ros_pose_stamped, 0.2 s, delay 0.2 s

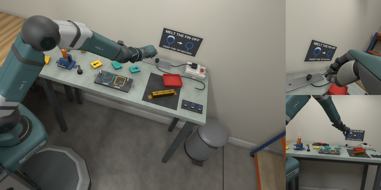R 746 -162 164, 55 9 -83, 73 -53 43, 1, tips 15 40 124, 24 57 125, 7 56 125. Base. Camera 23 -530 860, 55 27 -79, 59 -79 14
pose: {position: {x: 0.7460, y: -0.1616, z: 0.1640}, orientation: {x: 0.830, y: 0.476, z: 0.273, w: 0.102}}
gripper: {position: 0.0007}
thumb: {thumb_x: 0.0150, thumb_y: 0.0405, thumb_z: 0.1237}
index: {index_x: 0.0235, index_y: 0.0567, index_z: 0.1250}
middle: {middle_x: 0.0066, middle_y: 0.0556, middle_z: 0.1250}
base: {forward: 0.0000, left: 0.0000, turn_left: 0.000}

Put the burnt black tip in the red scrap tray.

pose: {position: {x: 0.8042, y: -0.2566, z: 0.1291}, orientation: {x: 0.886, y: 0.345, z: 0.309, w: 0.022}}
gripper: {position: 0.0000}
thumb: {thumb_x: 0.0160, thumb_y: 0.0464, thumb_z: 0.1217}
index: {index_x: 0.0223, index_y: 0.0510, index_z: 0.1230}
middle: {middle_x: 0.0063, middle_y: 0.0528, middle_z: 0.1233}
